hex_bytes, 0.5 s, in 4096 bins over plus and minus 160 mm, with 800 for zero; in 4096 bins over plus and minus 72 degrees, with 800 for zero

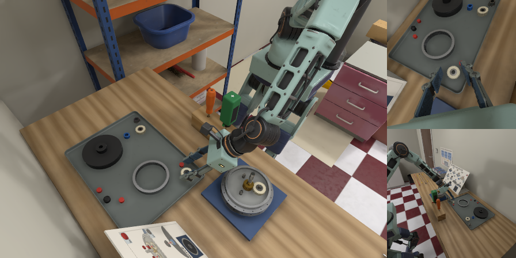R -4 650 384, -62 78 9, 14 -1 99, 52. Base. Camera 697, 2 77 64, 100 -2 0

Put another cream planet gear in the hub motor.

7987FD8917F880880AA01800800800
